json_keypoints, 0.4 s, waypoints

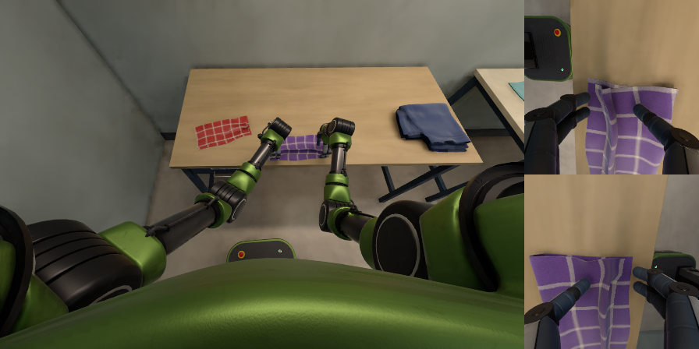R 588 -342 853, -8 -1 -100, -99 -8 8, 59, tips 0 -39 145, 12 37 147, -12 38 147. L 601 -110 852, -8 0 -100, 100 -6 -8, 59, tips 0 39 145, 12 -37 146, -12 -37 147. Base. Camera 95 -6 1661, 42 -3 -91, -8 -100 0
{"right": {"points": [597.5, -340.5, 972.4, 627.6, -339.0, 849.7, 549.1, -345.2, 855.8], "thumb": [0.0, -38.8, 145.3], "index": [11.5, 37.1, 146.5], "middle": [-11.5, 37.5, 146.7]}, "left": {"points": [610.4, -110.2, 971.5, 640.7, -112.1, 848.9, 562.0, -107.4, 854.9], "thumb": [0.0, 38.8, 145.3], "index": [11.5, -37.2, 146.4], "middle": [-11.5, -37.4, 146.7]}, "base": [0.0, 0.0, 0.000]}

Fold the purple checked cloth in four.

{"right": {"points": [622.8, -313.4, 972.5, 639.7, -310.8, 847.2, 562.1, -322.7, 861.9], "thumb": [0.0, -39.2, 145.3], "index": [11.5, 37.8, 146.6], "middle": [-11.5, 37.7, 146.7]}, "left": {"points": [632.4, -142.2, 972.2, 649.8, -142.5, 846.9, 571.4, -137.0, 861.5], "thumb": [0.0, 39.3, 145.3], "index": [11.5, -37.8, 146.4], "middle": [-11.5, -38.0, 146.8]}, "base": [0.2, 0.2, 0.000]}
